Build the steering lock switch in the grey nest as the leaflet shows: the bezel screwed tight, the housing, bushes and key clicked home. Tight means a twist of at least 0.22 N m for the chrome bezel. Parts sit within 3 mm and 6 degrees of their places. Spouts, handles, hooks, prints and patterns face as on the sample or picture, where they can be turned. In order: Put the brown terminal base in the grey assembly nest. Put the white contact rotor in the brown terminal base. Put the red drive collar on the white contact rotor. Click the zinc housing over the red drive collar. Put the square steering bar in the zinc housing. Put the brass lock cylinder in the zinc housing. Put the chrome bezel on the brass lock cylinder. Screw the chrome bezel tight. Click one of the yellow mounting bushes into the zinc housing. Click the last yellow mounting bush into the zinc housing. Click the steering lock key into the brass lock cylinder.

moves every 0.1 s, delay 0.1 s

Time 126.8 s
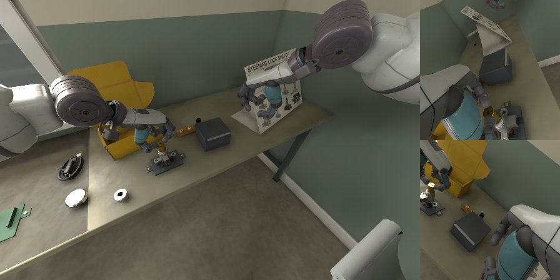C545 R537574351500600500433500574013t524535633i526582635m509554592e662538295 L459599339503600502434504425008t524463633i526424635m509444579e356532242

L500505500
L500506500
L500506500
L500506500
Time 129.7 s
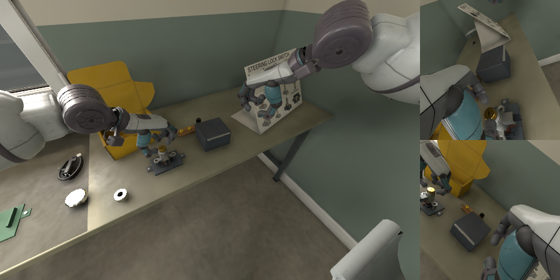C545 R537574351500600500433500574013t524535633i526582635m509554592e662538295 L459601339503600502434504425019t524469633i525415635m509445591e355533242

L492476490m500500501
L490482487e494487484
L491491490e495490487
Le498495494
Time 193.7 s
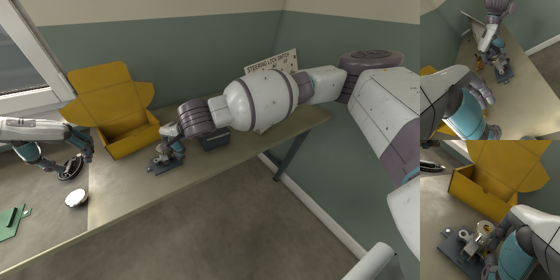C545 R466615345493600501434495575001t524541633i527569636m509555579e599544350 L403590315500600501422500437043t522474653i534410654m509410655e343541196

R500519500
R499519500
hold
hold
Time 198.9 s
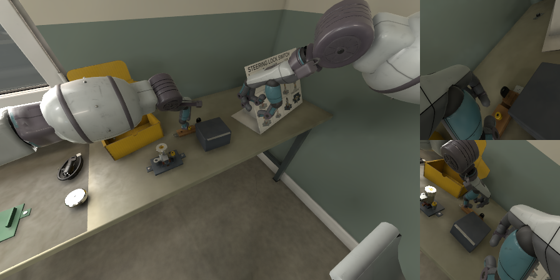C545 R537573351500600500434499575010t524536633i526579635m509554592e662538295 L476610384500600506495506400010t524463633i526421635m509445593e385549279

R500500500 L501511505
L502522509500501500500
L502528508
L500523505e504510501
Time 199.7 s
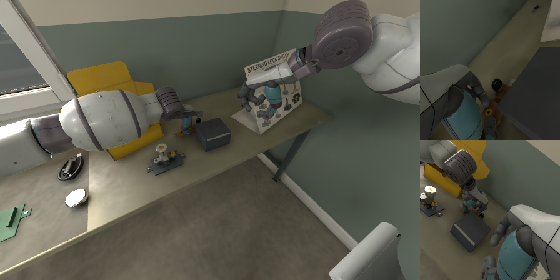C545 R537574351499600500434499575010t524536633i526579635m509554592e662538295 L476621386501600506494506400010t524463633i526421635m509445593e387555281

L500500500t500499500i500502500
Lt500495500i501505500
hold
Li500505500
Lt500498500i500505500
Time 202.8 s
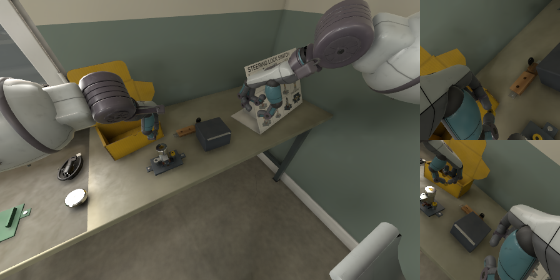C545 R537573351499600500434499575010t524536633i526579635m509554592e662538295 L449598349500600506513506401001t524458633i527429636m509444579e358543248

L504526462499494501500e495515489
L506527474499495501500e499516496
L504523486e499511498
L502514495
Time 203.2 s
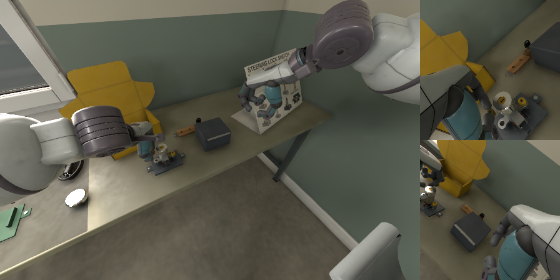C545 R537574351499600500434499575010t524536633i526579635m509554592e662538295 L449607335499600506521506402001t524458633i527429636m509444579e357549244

hold
L500500500
hold
hold
L500501500501500498500
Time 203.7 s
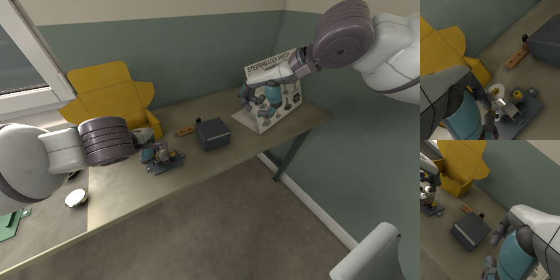C545 R537574351499600500434499575010t524536633i526579635m509554592e662538295 L450610335499600505521506402001t524458633i527429636m509444579e357549244

L500502500502500496500
L500504500502500495500
L500504501502500495500
L500505501
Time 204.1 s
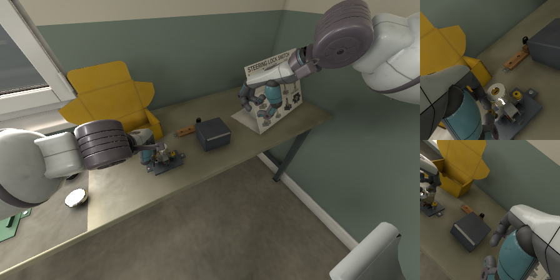C545 R537574351499600500434499575010t524536633i526579635m509554592e662538295 L450611335505600508521507402001t524458633i527429636m509444579e355552241

L500505501
L501505500
L501505500
L500506500
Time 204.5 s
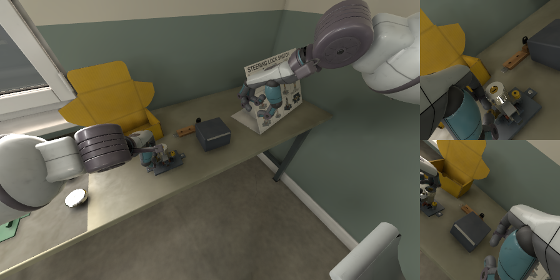C545 R537574351499600500434499575010t524536633i526579635m509554592e662538295 L450613335506599508521507403001t524458633i527429636m509444579e355554240

L500506500
hold
L500500500
Lt501494498i501507496
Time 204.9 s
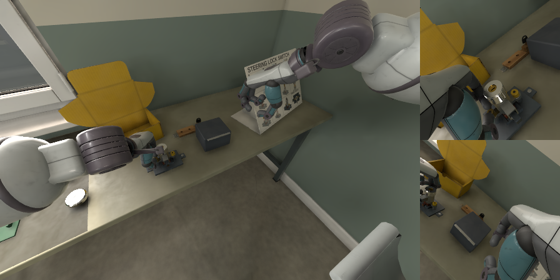C545 R537574351499600500434499575010t524536633i526579635m509554592e662538295 L450613335506599509521507403001t524458633i527429636m509444579e355554240

hold
hold
hold
hold
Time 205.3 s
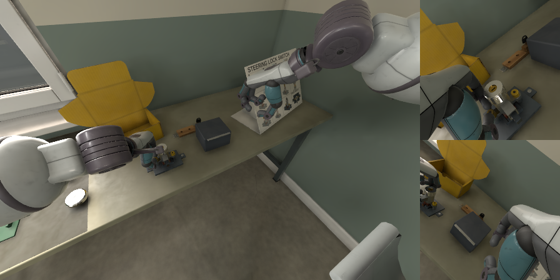C545 R537574351499600500434499575010t524536633i526579635m509554592e662538295 L450613335506599508521507403001t524458633i527429635m509444579e355554240

Lt502491496i502509495
L500501500t502483492i503515491m500500502
L500504500t504476487i505522486m500500501
L500507500t504475486
L500510500i505523485m500500499
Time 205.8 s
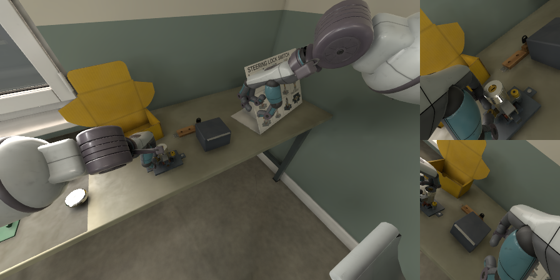C545 R537574351499600500434499575010t524536633i526579635m509554592e662538295 L450614335506599509521507403001t524458633i527429635m509444580e355555240

L500513500
L500516500t504475486m500500499
L500518501
hold
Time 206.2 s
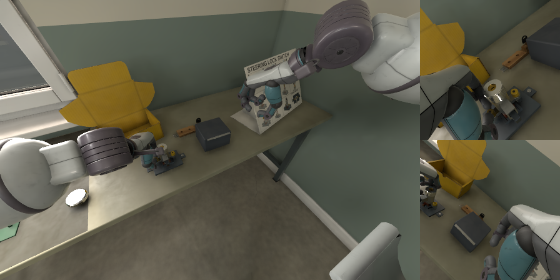C545 R537574351499600501434499575010t524536633i526579635m509554592e662538295 L450614336506599510521508403001t524458632i527428635m509444579e355556241

hold
hold
L500510500499500500500t502487495i503513494
L500503500500500500500t500499500i500501500
L501501500t500501500i499500500e499497500
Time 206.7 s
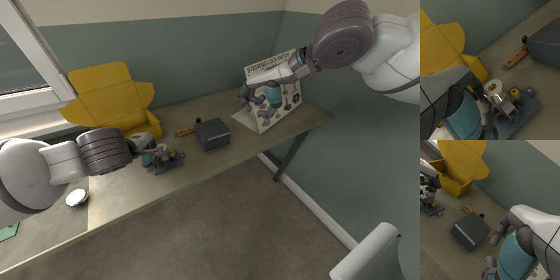C545 R537574351499600500434499575010t524536633i526579635m509554592e662538295 L450614335506599510521508403001t524458633i529429635m509444579e355556240

L501500500i499499500
Lt500502500i499498500
Li500498500
Lt500505500i499495500m500500501
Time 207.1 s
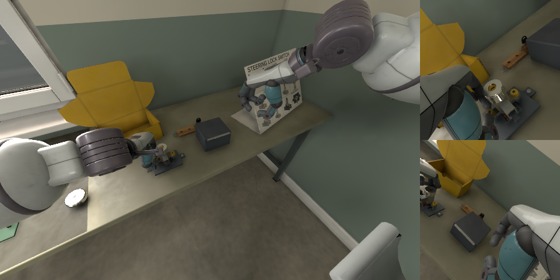C545 R537574351499600500434499575010t524536633i526579635m509554592e662538295 L450614335506599510521508403004t524460632i527427635m509444579e355555240

Li499493500m500501506
Lt500502501m500500507
Lm500500507
L500497500t500502500i499497500m500500507
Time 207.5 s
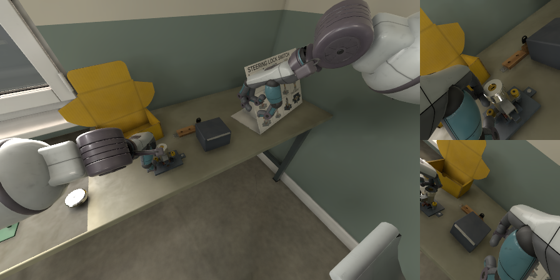C545 R537574351499600500434499575010t524536633i526579635m509554592e662538295 L450614335506599510521508403010t524463633i526420635m509445586e355555240

L500490500t500506500i499495500m500501506
L497483505500503500500
L492479516500508501500
L489479525500514502500i500499500
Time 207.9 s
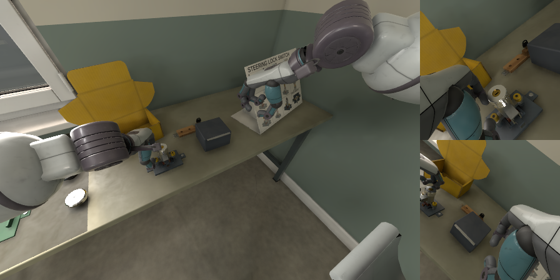C545 R537574351499600500434499575010t524536633i526579635m509554592e662538295 L449608338506599509516508402018t524469633i525415635m509446592e355551239

L490479529500518503500m500500501e498477501
L495481530500519503500
L505482531500519503500
L514486531501520503500
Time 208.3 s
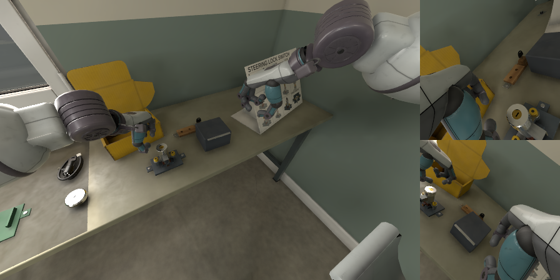C545 R537573351500600500434499575010t524536633i526579635m509554592e662538295 L447600350503600507490508401018t524469633i525415635m509446593e356543243

L521489532501520504500e514488527
L524494532502520504500e517490530
L527499531502519504500e520494532
L528502531502519503500e521498531
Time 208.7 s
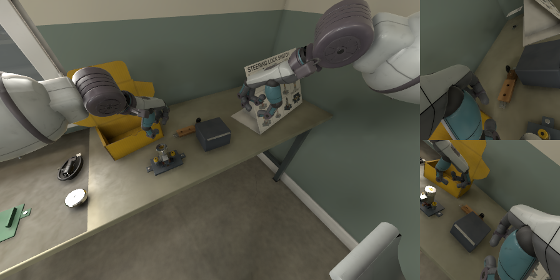C545 R537574351500600500434500575010t524536633i526579635m509554592e662538295 L456598363499600508462508408018t524469633i525415635m509446593e362539255

L530501531502520503500e524498533
L531502531502520504500e526499534
L530502531503519504500e526501531
L529502531503519504500
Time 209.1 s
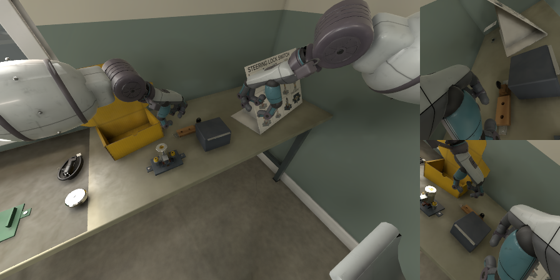C545 R537574351500600500434500575010t524536633i526579635m509554592e662538295 L469598375497599511437507422018t524469633i525415635m509446593e373538269

L528501531503520503500
L529503529502519503500
L527501529503518503500
L523504524503516503500e528508523
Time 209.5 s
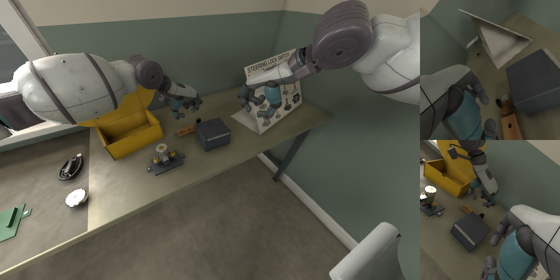C545 R537574351500600500434500575010t524536633i526579635m509554592e662538295 L481599388496599515418505442018t524469633i525415635m509446593e386543281

L515510516502511502500
L507512507501506501500
L502508502
hold
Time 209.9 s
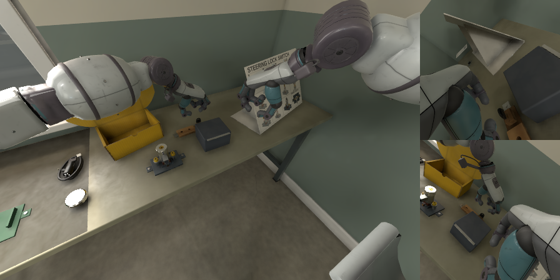C545 R537574351500600500434499575010t524536633i526579635m509554592e662538295 L485603393496598517412505452018t524469633i525415635m509446593e392546285

hold
hold
L505508501500497501500
L509516502500494501500
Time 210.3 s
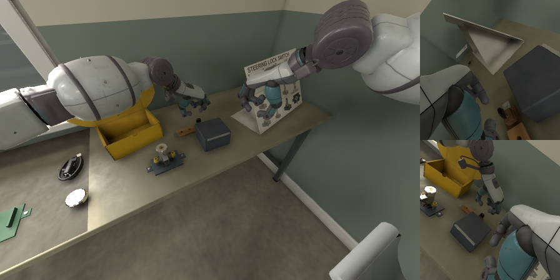C545 R537574351499600500434499575010t524536633i526579635m509554592e662538295 L485604393495598517413505451018t524469633i525415635m509446593e392546286

L510523502
L506523502501497500500e504507503
L502522500
L500517500
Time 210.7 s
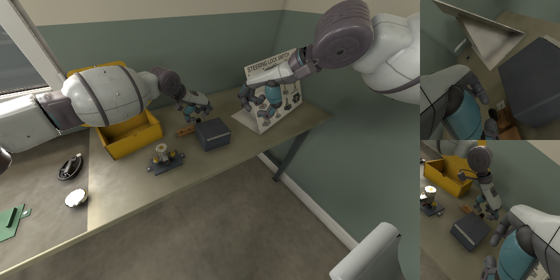C545 R537574351499600500434499575010t524536633i526579635m509554592e662538295 L488612393494598517416504446018t524469633i525415635m509446593e394548287

L499510500
hold
hold
hold
Lt500497500i500504500
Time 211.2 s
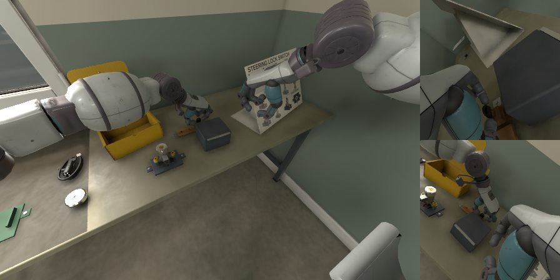C545 R537574351499600500434499575010t524536633i526579635m509554592e662538295 L488615393494598518416505446018t524469633i525415635m509446593e394550287

Lt500495500i500505500
Li501505500
Li501505500
Li501505500
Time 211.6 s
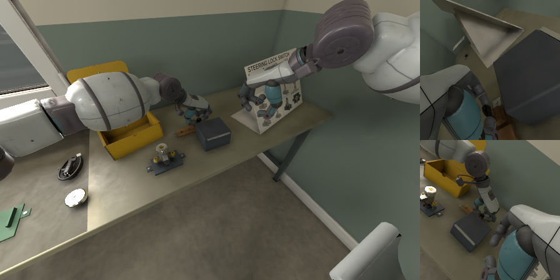C545 R537574351499600500434499575010t524536633i526579635m509554592e662538295 L488615393494598518416505446011t524465633i526421635m509446593e394550287

Lt501502500i500501500
Lt501498498i500502498m500500498
L500501500t501494497i501505497m500501496
Lt500491497i501508497
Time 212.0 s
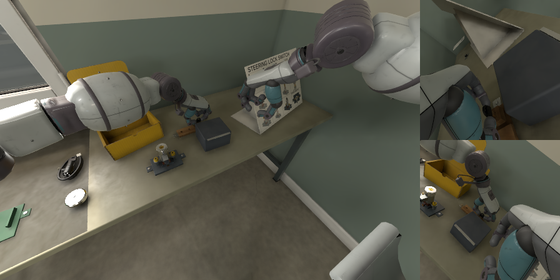C545 R537574351499600500434499575010t524536633i526579635m509554592e662538295 L488615393494598518416505446009t524464632i526423634m509446591e394550287

Lt500493498i501507497m500500496
Lt501491498i502509497m500500496
Lm500500496
Lt501491497m500500496
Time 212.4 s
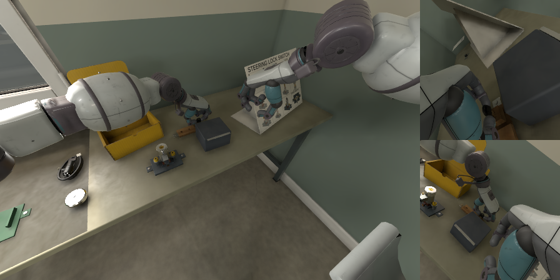C545 R537574351499600500434499575010t524536633i526579635m509554592e662538295 L488615393494598518416505446008t524463633i527424635m509446586e394550287

Lm500500496
hold
L500497500m500500497
L500491500
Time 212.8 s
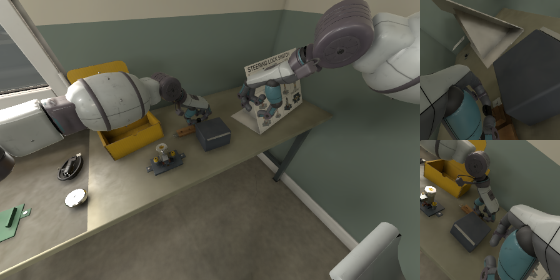C545 R537574351499600500434499575010t524536633i526579635m509554592e662538295 L488615393494598518416504446008t524463633i527424635m509446581e394550287

L500486500i501509496m500499498
L500484500
L498483496m500498499
L494480490e490486494
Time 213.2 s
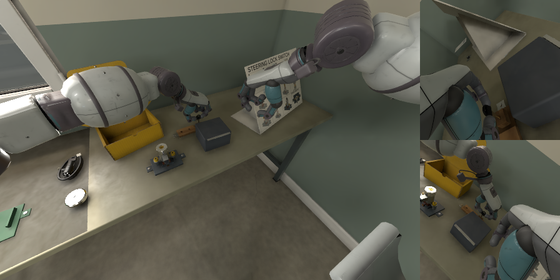C545 R537574351499600500434499575010t524536633i526579635m509554592e662538295 L488609393494598518416504446008t524463633i527424635m509445579e393547286

L488478479e480483486
L481478466e470484477
L476480457e463487469
L473481453e462488465
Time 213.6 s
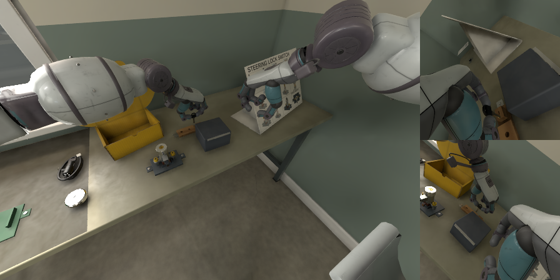C545 R537574351499600500434499575010t524536633i526579635m509554592e662538295 L481600381494598518416505446009t524463633i527424635m509444579e382541278

L473482452499501500500e463489462
L474483453e465489461
L474483453e468490461
L474484453e469491459
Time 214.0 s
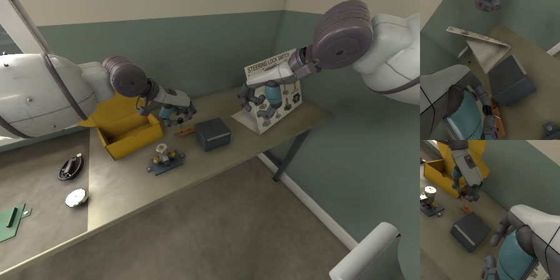C545 R537574351499600500434499575010t524536633i526579635m509554592e662538295 L470593361494598519416505447009t524463633i527424635m509444579e367536262

L474484454e470491456
L475486455e474494458
L479494463e480498465
L486506475e487503476
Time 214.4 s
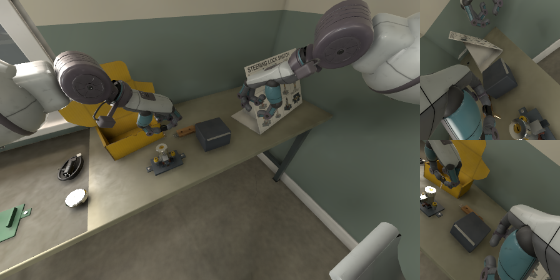C545 R537573351499600500434499575010t524536633i526579635m509554592e662538295 L459588342494598518416505447009t524463633i527424635m509444579e357534245

L493510488e493504487
L498507496e498502496
hold
hold
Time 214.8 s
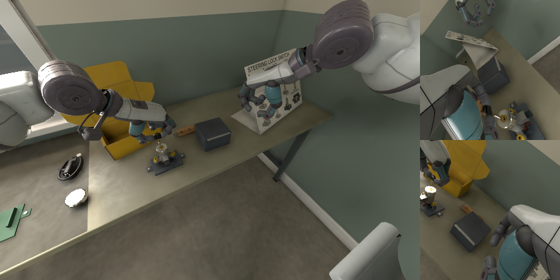C545 R537574351499600500434499575010t524536633i526579635m509554592e662538295 L458591340494598518415504447009t524463633i527424635m509444579e355535242

hold
L500501499500502499500
L500504499502503499500
L500506499503505499500
L500506499503505499500
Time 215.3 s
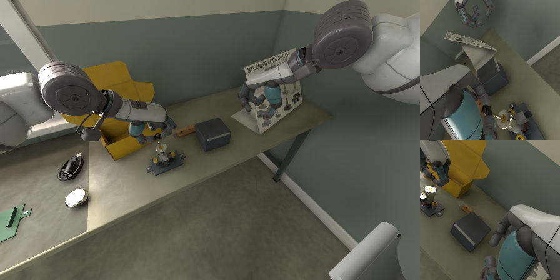C545 R537574351499600500434499575010t524536633i526579635m509554592e662538295 L458592340495598519414506449009t524463633i527424635m509444579e354537241

L500505500502504499500
L500506500501503499500
L500506500
L500506500t502491497i501509496
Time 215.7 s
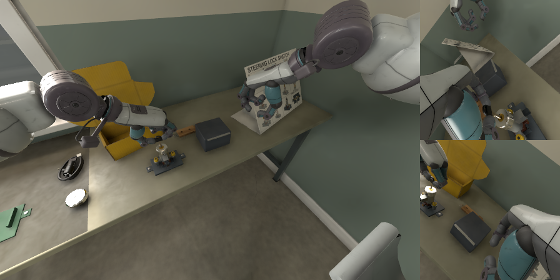C545 R537574351499600500434499575010t524536633i526579635m509554592e662538295 L459594340498598522411508454009t524463633i527424635m509444579e354540240

L500506500
L500506500
L500506500
L500506500
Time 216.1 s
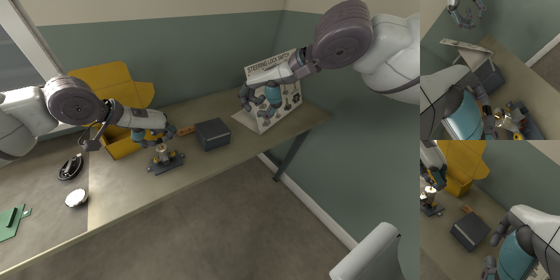C545 R537574351499600500434499575010t524536633i526579635m509554592e662538295 L458597340498598522411508455009t525463633i527424635m509444579e354541240

L500506500
L500506500
L500506500
L500507500e499500499
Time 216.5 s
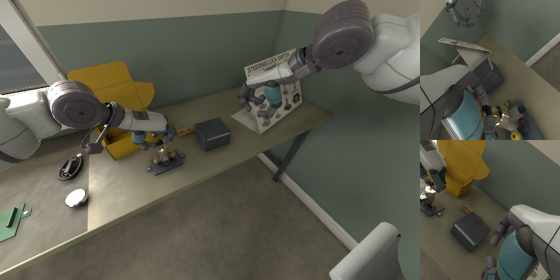C545 R537574351499600500434499575010t524536633i526579635m509554592e662538295 L459599340498598522411508455009t525463633i527424635m509444579e354542240

L500500500
hold
hold
hold
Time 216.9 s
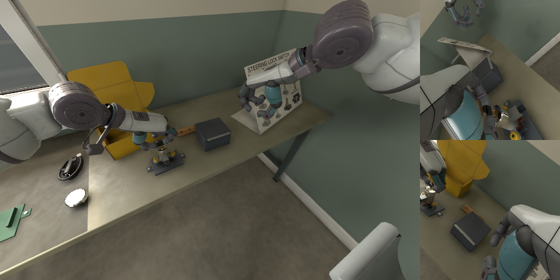C545 R537574351499600500434499575010t524536633i526579635m509554592e662538295 L459599340498598522411508455009t525463633i527424635m509444579e354542240

hold
hold
L500499500500497500500
L500500500500494500500t502486495i503513494
L500502500t502484494i503515493
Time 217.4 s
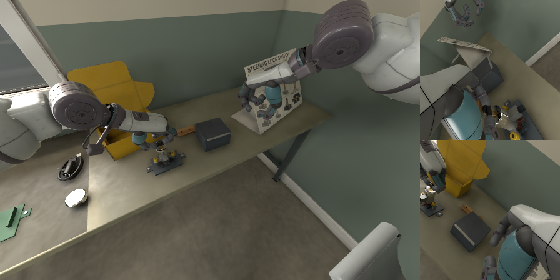C545 R537574351499600500434499575010t524536633i526579635m509554592e662538295 L459599340497598522413508452009t525463633i527424635m509444579e354541240

L500505500500498500500t502483493i502516492
L500508500
L500510500
L499511501
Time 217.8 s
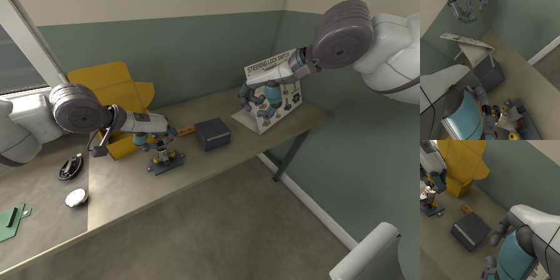C545 R537574351499600500434499575010t524536633i526579635m509554592e662538295 L459600340497598522414508450008t524462632i526424635m509444579e354542240

L499510501
L500511501
L500513501
hold
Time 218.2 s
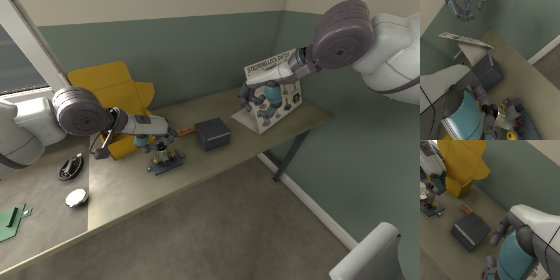C545 R537574351499600500434499575010t524536633i526579635m509554592e662538295 L458601341497598522414509449008t524462631i526424635m509444579e354543240

L499513501
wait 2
L500506500t501492498i502509497
L500501500t500500501i500501500
L500499500t500501500i500499500
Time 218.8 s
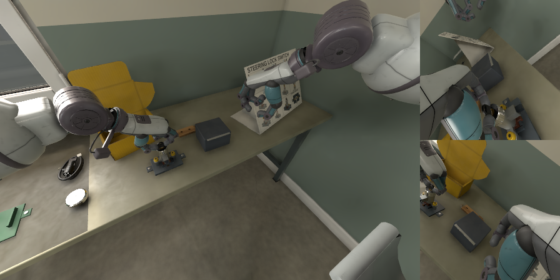C545 R537574351499600500434499575010t524536633i526579635m509554592e662538295 L459601340497598521414508449009t524463632i527423635m509444579e354543240

L500499500
Lt500501499i500500499
Lt500501499
Lt500506501i499496499m500500501
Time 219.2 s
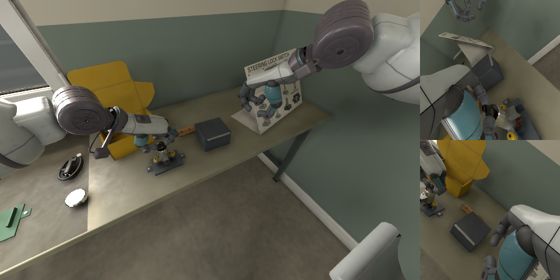C545 R537574351499600500434499575010t524536633i526579635m509554592e662538295 L459601340497598522414508450012t524465631i526421635m509444579e354543240

Lt501510502i499490500m500501506
Lt501508501m500502509
Lt500503501i499495501m500501509
Lt500499500m500500507
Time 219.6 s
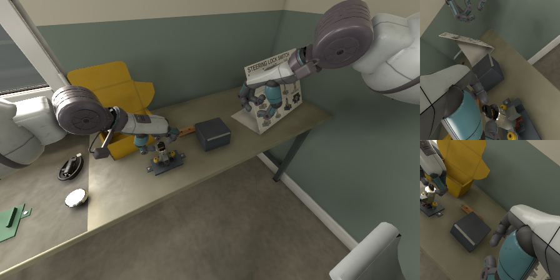C545 R537574351499600500434499575010t524536633i526579635m509554592e662538295 L459601340497598522414508450024t524474633i525412635m509446588e354543240

Lt500498500i500501500
Li500501500m500500503
hold
hold
L500495500t500503500i500496500
